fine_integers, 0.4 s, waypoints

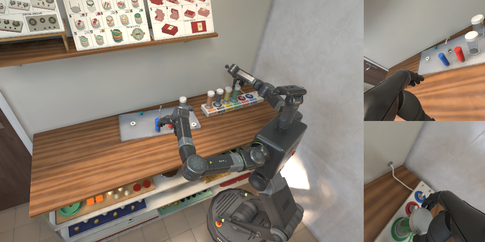R 583 -510 1013, 1 0 -100, -27 -96 0, 61, tips 13 7 125, 24 84 125, 6 84 125, -10 42 57, -22 41 51. L 511 339 1109, 0 0 -100, -100 0 0, 96, tips 15 12 123, 21 -106 124, 4 -106 125, -13 -107 122, -28 -104 102. Base. Camera -201 990 2064, 51 -54 -68, -70 -71 4
58283,-50978,101279,31082,-4284,101,6134,1322,740,12451,2366,8366,12540,562,8383,12550,-1011,4201,5681,-2211,4128,5135,51100,33950,110903,22207,-22196,-29,9600,1506,1199,12309,2108,-10566,12423,400,-10621,12530,-1253,-10689,12155,-2813,-10438,10221,0,0,0

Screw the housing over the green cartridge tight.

58291,-51050,101238,30426,7896,59,6233,1419,769,12450,2365,8506,12536,662,8567,12549,-1007,4074,6460,-2074,3876,5861,51072,33929,110931,22204,-22192,-15,9600,1505,1199,12309,2108,-10566,12423,400,-10621,12529,-1253,-10688,12155,-2814,-10438,10221,-7,-5,-2
